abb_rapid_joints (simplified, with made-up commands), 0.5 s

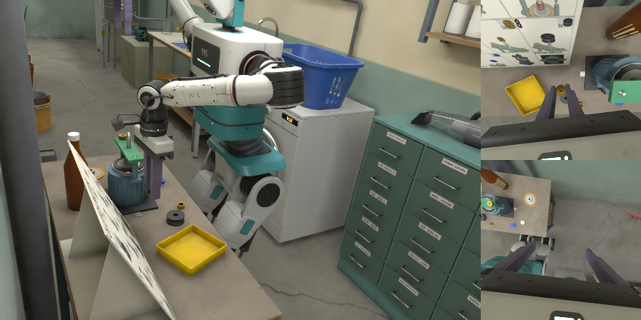R joints -17 131 54 101 136 -106 44, 340 -278 1205, 0 0 -100, 0 -100 0, 128. L joints 114 64 -123 111 96 -77 51, 416 323 892, -1 0 -100, 12 -99 0, 24. Torso joints 341. Base. Camera 699 1192 1432, -47 -77 -43, -87 48 11
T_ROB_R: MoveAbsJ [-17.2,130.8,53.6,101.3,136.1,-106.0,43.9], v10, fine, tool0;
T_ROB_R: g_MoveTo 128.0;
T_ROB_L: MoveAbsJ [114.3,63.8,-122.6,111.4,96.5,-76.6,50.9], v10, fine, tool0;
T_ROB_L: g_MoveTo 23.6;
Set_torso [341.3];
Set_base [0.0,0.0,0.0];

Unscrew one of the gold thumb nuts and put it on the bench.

T_ROB_L: MoveAbsJ [110.0,66.2,-123.0,110.5,92.8,-73.8,27.5], v80, fine, tool0;
T_ROB_L: g_MoveTo 0.1;
